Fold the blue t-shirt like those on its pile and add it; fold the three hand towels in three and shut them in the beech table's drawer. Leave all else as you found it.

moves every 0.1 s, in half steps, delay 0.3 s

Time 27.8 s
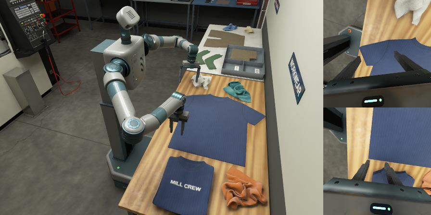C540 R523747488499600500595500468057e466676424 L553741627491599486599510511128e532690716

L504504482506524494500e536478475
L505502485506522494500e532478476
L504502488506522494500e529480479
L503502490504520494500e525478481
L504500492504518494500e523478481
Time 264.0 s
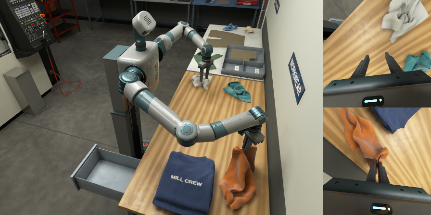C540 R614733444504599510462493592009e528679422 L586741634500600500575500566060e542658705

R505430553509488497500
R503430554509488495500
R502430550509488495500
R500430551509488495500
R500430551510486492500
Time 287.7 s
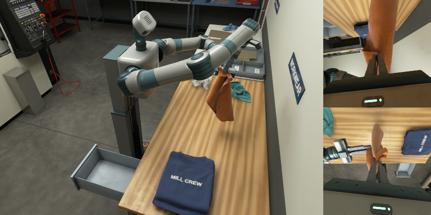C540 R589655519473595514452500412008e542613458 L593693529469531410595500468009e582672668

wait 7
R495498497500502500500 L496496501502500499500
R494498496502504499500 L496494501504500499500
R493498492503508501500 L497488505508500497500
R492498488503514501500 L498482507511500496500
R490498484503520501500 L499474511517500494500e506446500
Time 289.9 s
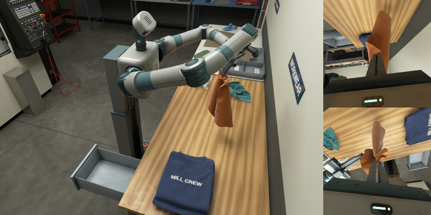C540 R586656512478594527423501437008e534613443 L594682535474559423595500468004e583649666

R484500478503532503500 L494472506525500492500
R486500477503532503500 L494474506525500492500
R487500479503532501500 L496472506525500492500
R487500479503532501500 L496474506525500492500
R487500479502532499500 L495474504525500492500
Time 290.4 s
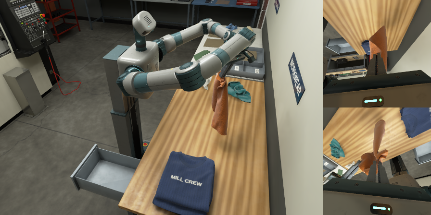C540 R584656508483593533412500453008e529612437 L594677537478572434595500468004e584639663

R485502480504530499500e465498465 L493474504525502492500
R484502478504530499500e463496466 L494474506524500490500
R484502478503530501500 L494474506526500489500
R486502477503532501500 L494474506527500491500e497444454
R487502479502532499500 L493474504525500492500e498444450
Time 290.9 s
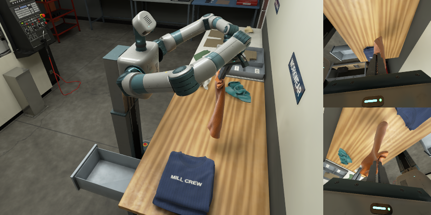C540 R581657504491592537403501474008e522612429 L593672538482584448595500468004e585629655

R486504477502532499500 L493476504525500492500
R484504478502530499500 L492476503525500492500
R484504478502530499500 L492476503525500492500
R485504480502530499500 L494476502525500492500
R487504479502532499500 L494478502525500492500
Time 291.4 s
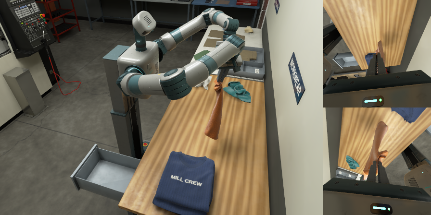C540 R579658499499592540400501497008e513611422 L592667539488592464595500468004e584617647

R485504480503532501500 L492478503525500492500
R485504480503530501500e461496479 L492480501522500490500
R485504482502526499500 L492480501520500491500
R489502485502522499500 L494484500516500492500
R490502491500516500500 L494488502513500496500
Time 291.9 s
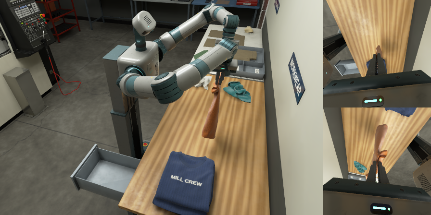C540 R576659495508591541402500519008e505611416 L592662539493598481595500468004e583608636

R494500494500510500500 L496494501509500497500
R497500499500506500500
hold
R498498501
hold
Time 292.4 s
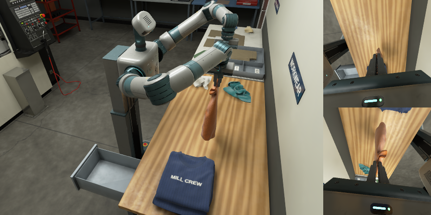C540 R574660492514590540405500531008e499610413 L591660539497600492595500468004e581602629

hold
hold
hold
hold
hold
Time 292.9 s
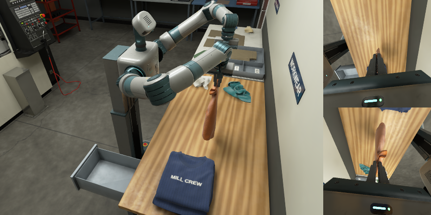C540 R575660492514590540405500532008e498611412 L591660539497600492595500468004e581602628

hold
L497498503
hold
hold
hold
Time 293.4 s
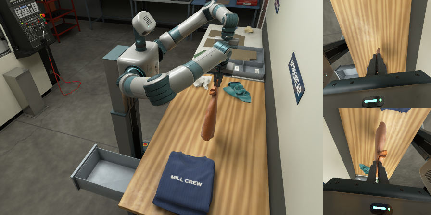C540 R575660492514590540405500532008e498611412 L591660539497600492595500468004e581602628

hold
hold
hold
hold
hold
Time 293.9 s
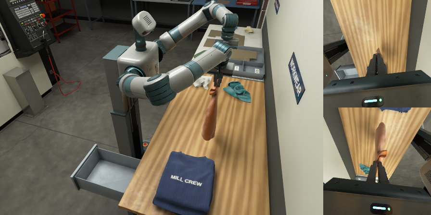C540 R575660492514590540405500532008e498611412 L591660539497600492595500468004e581602628

hold
hold
hold
hold
R497502503
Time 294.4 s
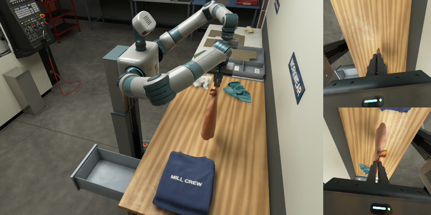C540 R575660492514590540405500532008e498611412 L591660539497600492595500468004e581602628

R497508503502500499500 L499496503502500499500
R498518507508500497500 L499496503504500499500
R501528508511500496500 L499494503506500498500e497490484
R502540512517502494500 L496494501508500497500e495488480
R503548516521502493500 L496492501509500497500e495486479
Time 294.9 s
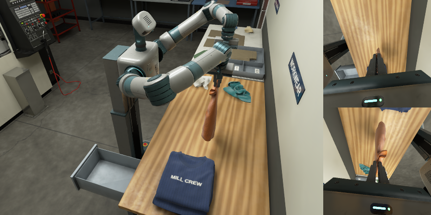C540 R575661492514590541405500532008e499611412 L591660539497600492595500468004e581602628

R503554522523502492500 L496492501509500497500e496488476
R505556526525500492500 L499492503509500497500
R505556528525500492500 L499494503509502497500
R508554529525500492500 L499492504509500497500
R508550529525500492500e500560481 L497492503509500497500
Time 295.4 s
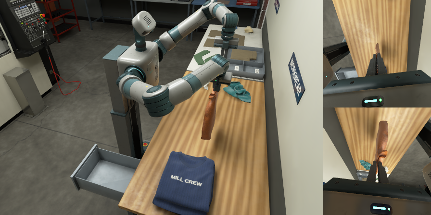C540 R576670495518583552405500532008e497620407 L591659539499600498595500468004e580599625

R508548531525500492500 L497492503509500497500
R507548533525500492500 L497492503511500496500
R510548535523502492500 L497490503509500495500
R510546537523502492500 L499490503509500495500
R512544540522502490500 L499492503509500497500
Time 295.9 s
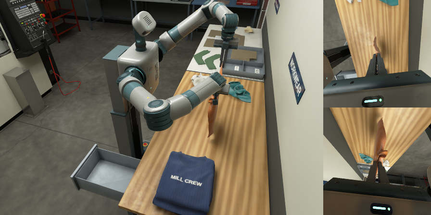C540 R578682501522572566405500532008e497632402 L591658539501600505595501468004e579597620

R513544544522500490500 L499492504509500497500
R513544546523500492500e519564500 L497492505511500496500
R514540548523500492500e525564506 L497492505509500497500
R514538548523502492500e523566507 L497492505509500497500
R511532545519502494500e521566506 L497490505508500497500
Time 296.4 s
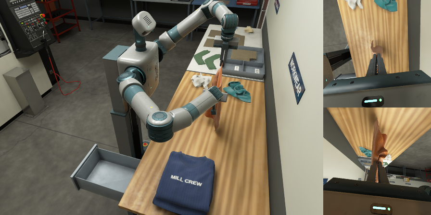C540 R581693509526557578405500532008e499648400 L591656539504599513595500468004e577594615

R509526539517502494500e520554508 L497492503508502497500
R506518530511500496500e515542508 L497492503
R503512520508500497512 L497494503504500499500
R502506512
L499496503
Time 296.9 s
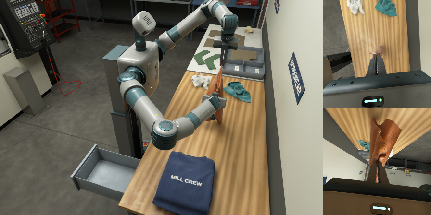C540 R583699517529545585405500533008e503658401 L591655539506598519595501467004e577593612

R499498504
R499498503500500500525
hold
hold
hold
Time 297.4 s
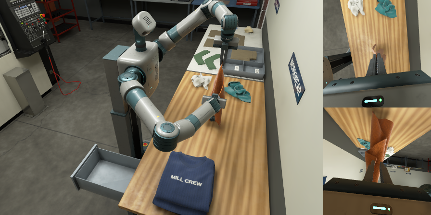C540 R584700519529542586405500533034e504662402 L591655539506598520595501468004e576592610

hold
R495494497
R492490488502500499503
R487482473
R482478460504500499500
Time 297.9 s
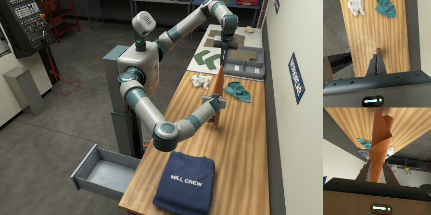C540 R584700519529542586405500532045e504662402 L591655539506598520595501468004e576592610

R478478448506500498500
R476484443508500497500e447526480
R478492442508500497500e444524479
R479502444506500498503
R480518448504500499500
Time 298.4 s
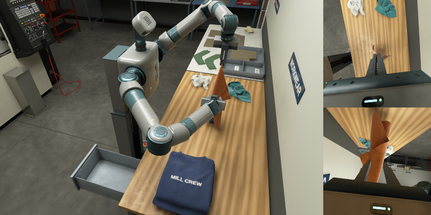C540 R581697512530540587405500533048e497664399 L591655539506598520595501468004e576592610

R481530449504498499500
R482542453504498499500
R484546459
R486542471502500499500
R492532482
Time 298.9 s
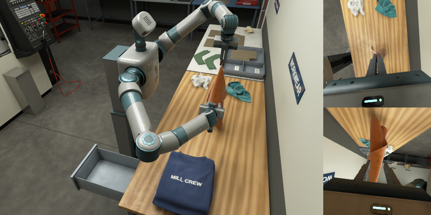C540 R577700499530536588405500532051e485669395 L591655539506598520595501468004e576593610

R494518494
R497506499
hold
hold
hold
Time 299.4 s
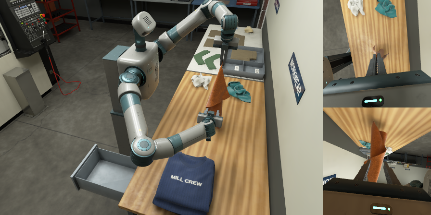C540 R575707494530535589405500532051e480675394 L591655539506598520595501468004e576593610

hold
R499498504 L497498505
R500498506 L498498507
hold
R500498506
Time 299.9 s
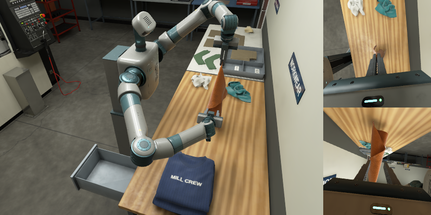C540 R575707494530535589405500532051e480675394 L591655539506598520595501468004e576593610

hold
hold
hold
hold
hold
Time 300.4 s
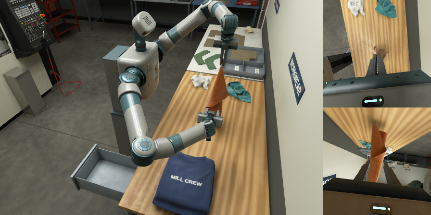C540 R575707494530535589405500532051e480675394 L591655540506598520595501468004e576593611

hold
hold
hold
hold
hold
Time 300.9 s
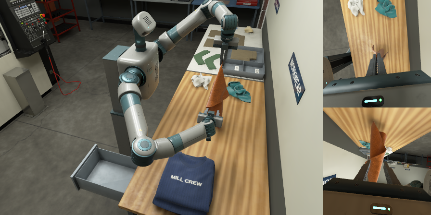C540 R575707494530535589405500532051e480675394 L591655540506598520595501468004e576593611

hold
hold
hold
hold
hold
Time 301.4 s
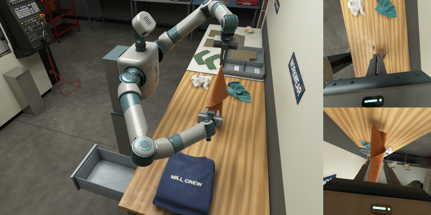C540 R575707494530535589405500532051e480675394 L591655540506598520595501468004e576593611

hold
hold
hold
hold
hold
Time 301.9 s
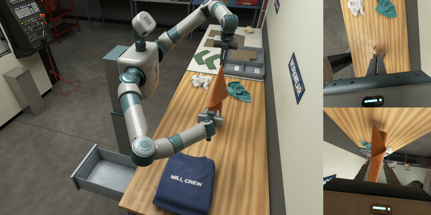C540 R575707494530535589405500532051e480675394 L591655540506598520595501468004e576593611

hold
hold
hold
hold
hold
hold
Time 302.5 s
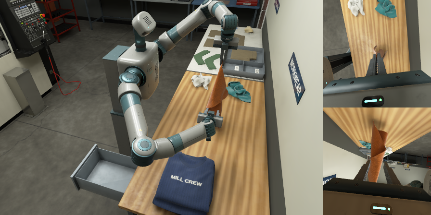C540 R575707494530535589405500532051e480675394 L591655540506598520595501468004e576593611

hold
hold
hold
hold
hold
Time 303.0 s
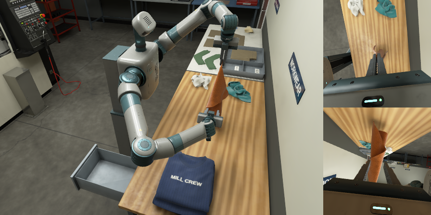C540 R575707494530535589405500532051e480675394 L591655540506598520595501468004e576593611

hold
hold
hold
hold
hold
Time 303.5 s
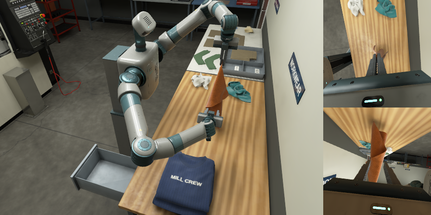C540 R575707494530535589405500532051e480675394 L591655540506598520595501468004e576593611

hold
hold
hold
hold
hold
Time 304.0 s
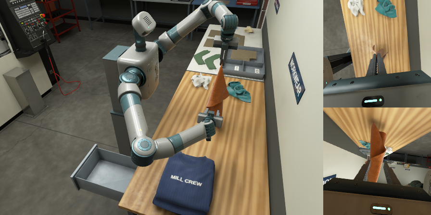C540 R575707494530535589405500532051e480675394 L591655540506598520595501468004e576593611

L497498505500504500500
L497496505500506500500
L497496505498512501500
L499496504498518501500e504500505
L499496504498526501500
L500494506498532501500
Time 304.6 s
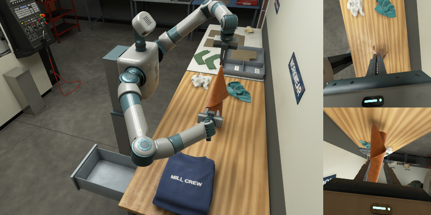C540 R575707494530535589405500532051e480675394 L591655540507598520594501466004e576593611

L498494507498534501500
L498494507498536501500
L498494507498538501500
L500494506498538501500
L500494506499538503500
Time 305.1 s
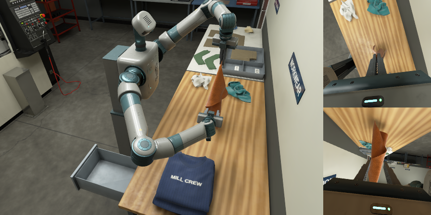C540 R575707494530535589405500532051e480675394 L591654540510598517585501448003e577593613

L500496506499538503500e506512513
L499496504499538503500
L499494504498538501500
L497494505498538501500
L498494507498538501500
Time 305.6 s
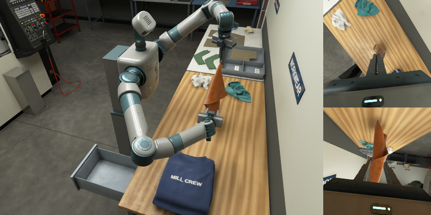C540 R575707494530535589405500532051e480675394 L591653541513598513567501426003e579596617

L500496506498538501500
L500496506499538503500
L499496504499538503500e509514514
L499494504499538503500
L499494504498538501500
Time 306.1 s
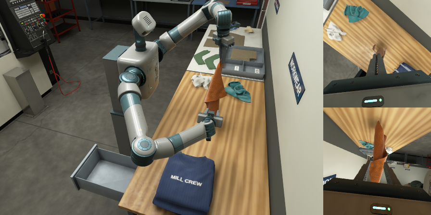C540 R575707494530535589405500532051e480675394 L591653542515599508542501409003e580599621

L499494504498538501500
L500496506498538501500
L498496507499538503500
L497496505499538503500
L497496505501538502500e507514508
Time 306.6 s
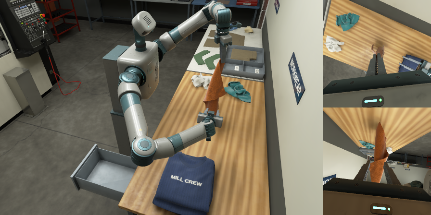C540 R575707494530535589405500532051e480675394 L592652542516599503518500402003e581601623

L499496504501538502500
L499494504501538502500
L499494504501538502500
L500494506501538502500
L498496507501538502500
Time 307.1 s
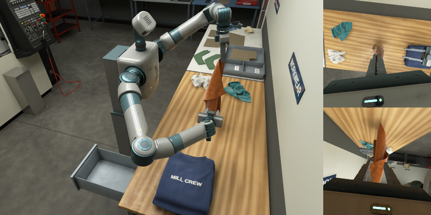C540 R575707494530535589405500532051e480675394 L592651542514599499490500400003e583604626

L498496507501538502500
L497496505501538502500e506514506
L497496505501538502500
L499496504501538502500
L499496504501538502500
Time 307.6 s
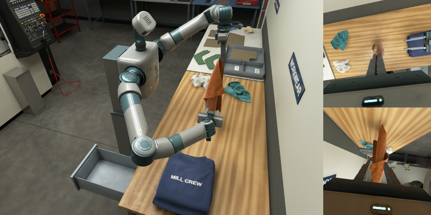C540 R575707494530535589405500532051e480675394 L592651543512599496463500407003e585608627

L499498504501538502500
L497496505501538502500e500502506
L498496507501538502500e493490511
L498496507501536502500
L497496505500532500500
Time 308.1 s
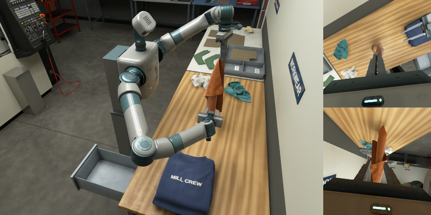C540 R575707494530535589405500532051e480675394 L592650543509599493439500421003e586610628

L499496504500526500500
L499498504500520500500
hold
L497498503500508500500
hold
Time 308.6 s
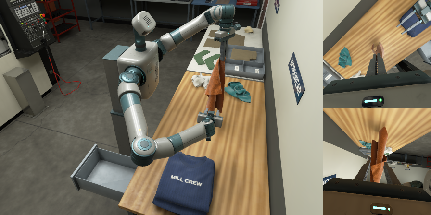C540 R575707494530535589405500532051e480675394 L592650544506599492422500438003e586610630

hold
hold
hold
hold
L499498503
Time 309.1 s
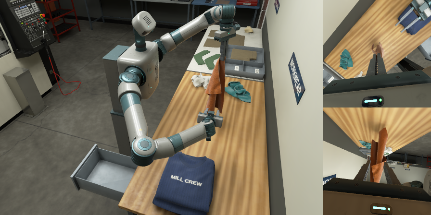C540 R575707494530535589405500532051e480675394 L592650544506599492419500441003e586611630

hold
hold
hold
hold
hold
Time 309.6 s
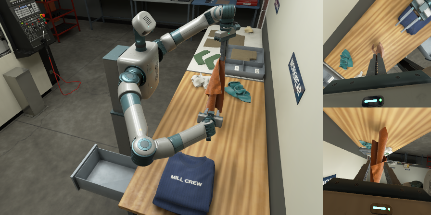C540 R575707494530535589405500532051e480675394 L592650544506599492419500441003e586611630

hold
hold
hold
hold
hold
hold
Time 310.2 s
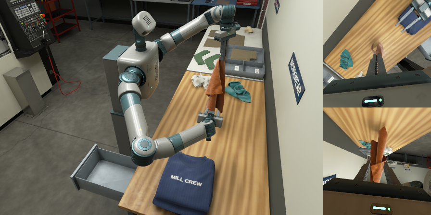C540 R575707494530535589405500532051e480675394 L592650544506599492419500441003e586611630

hold
hold
hold
hold
hold
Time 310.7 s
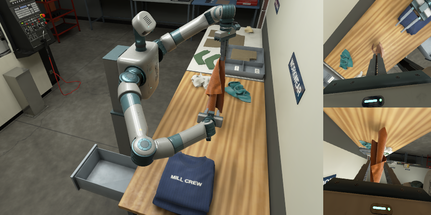C540 R575707494530535589405500532051e480675394 L592650544506599492419500441003e586611630

hold
hold
hold
hold
hold
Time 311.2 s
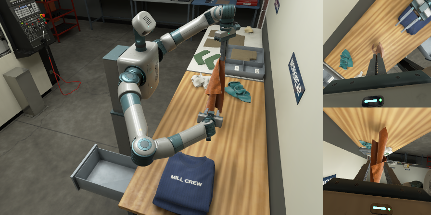C540 R575707494530535589405500532051e480675394 L592650544506599492419500441003e586611630

R501496502500498500500
R507492502499496498500
R515488501499490498500
R524482502499484498500
R532478506498478501500
R541474507496474501500e586494530
R544472512496470499500e597490537
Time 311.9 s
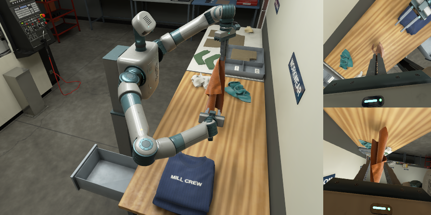C540 R577706494527535590404500529051e482675395 L592650544506599492419500441003e586611630

R544472517496468499500e603486543
R539474523496468499500e603496550
R536474526496468499500e601508557
R534476531496468499500
R529478535496468499500
